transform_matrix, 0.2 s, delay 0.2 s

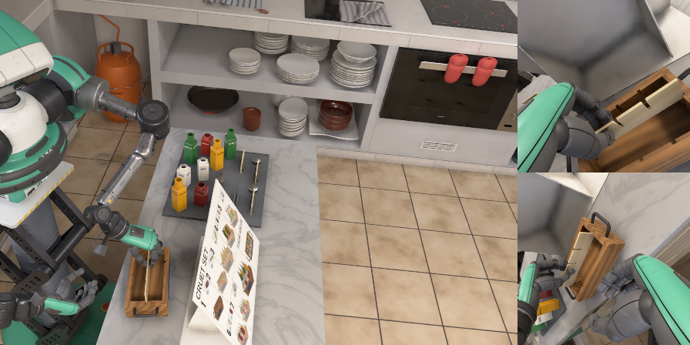R 323 -194 139, -2 100 -7, 68 -4 -74, 30, tips 15 24 125, 21 70 125, 4 69 125, -12 70 122, -28 72 109. L 423 -50 87, 9 3 -100, -92 -39 -9, 0, tips 15 -39 124, 24 -53 125, 5 -53 125, -10 -43 56, -22 -42 51. Base. Camera 917 -818 1232, -19 73 -66, 94 32 9
right matrix: 0.737 0.676 -0.019 0.323 0.063 -0.041 0.997 -0.194 0.673 -0.736 -0.073 0.139; gripper: 0.030; thumb: 0.015 0.024 0.125; index: 0.021 0.070 0.125; middle: 0.004 0.069 0.125; ring: -0.012 0.070 0.122; little: -0.028 0.072 0.109
left matrix: 0.392 -0.916 0.088 0.423 -0.920 -0.391 0.032 -0.050 0.006 -0.094 -0.996 0.087; gripper: 0.000; thumb: 0.015 -0.039 0.124; index: 0.024 -0.053 0.125; middle: 0.005 -0.053 0.125; ring: -0.010 -0.043 0.056; little: -0.022 -0.042 0.051
base: 0.000 0.000 0.000

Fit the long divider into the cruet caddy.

right matrix: 0.737 0.676 -0.019 0.323 0.063 -0.042 0.997 -0.194 0.673 -0.736 -0.073 0.139; thumb: 0.015 0.024 0.124; little: -0.028 0.071 0.109
left matrix: 0.392 -0.916 0.088 0.423 -0.920 -0.391 0.032 -0.050 0.005 -0.093 -0.996 0.071; thumb: 0.018 -0.058 0.116; index: 0.021 -0.042 0.120; middle: 0.005 -0.043 0.120
